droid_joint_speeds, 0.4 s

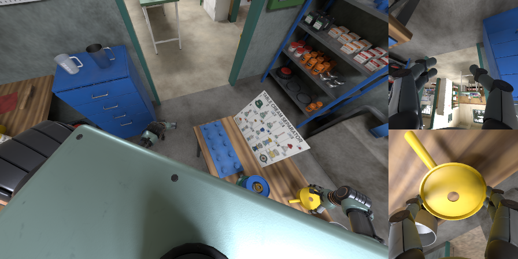R joints -5 42 62 41 -63 -14, 333 -593 86, 0 -11 -99, 100 -6 1, 114, tips 0 -66 146, 12 65 147, -12 65 147. L joints -18 14 98 -1 -45 -66, 448 345 137, 58 16 -80, -26 97 0, 63, tips 0 41 146, 12 -39 147, -12 -39 147. Torso joints 922. Base. Camera 110 21 904, 42 17 -89, 37 -93 0

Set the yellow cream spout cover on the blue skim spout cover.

[-0.14, -0.07, 0.87, -0.23, -0.63, 1.35, 0.21, 0.000, -0.008, 0.001, 0.000, 0.007, 0.000, 0.000, 0.006, 0.000, 0.00, 0.00, 0.00, 0.00, 0.00, 0.00, 0.50, 0.000, 0.000, 0.000, 0.000, 0.000, 0.000, 0.000, 0.000, 0.000, 0.000, 0.000, 0.000, 0.000]
